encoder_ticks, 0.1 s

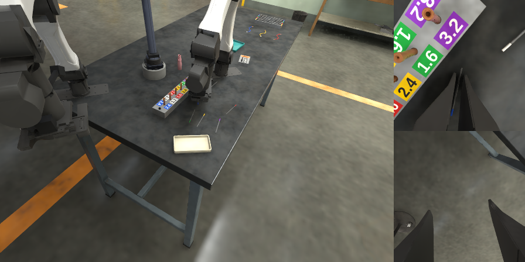R joints 0 24 76 80 87 -1, 398 -293 921, 2 5 -100, -2 100 5, 75. L joints 41 11 121 58 84 20, 197 134 813, -20 3 -98, 36 93 -5, 11. Camera 832 -151 1317, -63 29 -72, 35 93 8
2047,2318,2909,2953,3041,2035,75,2519,2178,3420,2706,2999,2271,11

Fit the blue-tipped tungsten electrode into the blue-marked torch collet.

2047,2318,2909,2953,3041,2035,75,2519,2178,3420,2707,3000,2271,9
